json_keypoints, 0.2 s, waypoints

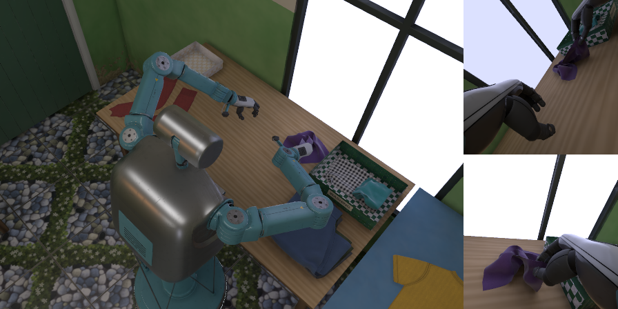R 646 -127 90, 41 34 -85, 82 -54 18, 0, tips 15 43 122, 21 55 124, 5 53 123. L 624 158 102, 15 -9 -98, -85 50 -18, 40, tips 15 -19 124, 21 -74 126, 4 -74 125. Base. Camera -347 -609 1538, 43 38 -82, 69 -72 3
{"right": {"points": [597.0, -167.6, 192.3, 637.5, -121.9, 88.5, 653.9, -132.7, 92.1], "thumb": [14.7, 43.1, 122.1], "index": [20.9, 55.1, 124.4], "middle": [4.5, 53.0, 123.3]}, "left": {"points": [605.9, 169.2, 220.4, 598.4, 173.0, 97.0, 649.2, 143.0, 107.5], "thumb": [15.4, -19.1, 124.4], "index": [21.2, -74.3, 125.5], "middle": [3.6, -73.7, 125.4]}, "base": [0.0, 0.0, 0.000]}

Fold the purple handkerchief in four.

{"right": {"points": [599.1, -182.0, 197.4, 635.4, -130.9, 94.6, 653.0, -139.7, 98.4], "thumb": [16.8, 56.9, 116.1], "index": [20.1, 43.3, 119.4], "middle": [4.7, 50.4, 122.2]}, "left": {"points": [605.9, 169.2, 220.4, 598.3, 173.1, 97.0, 649.2, 143.0, 107.5], "thumb": [15.5, -18.9, 124.5], "index": [21.2, -74.4, 125.5], "middle": [3.7, -73.0, 125.3]}, "base": [0.0, -0.1, 0.000]}
